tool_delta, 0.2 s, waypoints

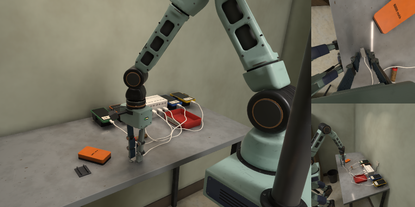R -56 491 776, 0 100 0, -74 0 67, 26. Base. Camera 1316, 1 36 93, 100 -3 0

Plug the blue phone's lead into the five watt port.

R500500504500500500500 B500500500
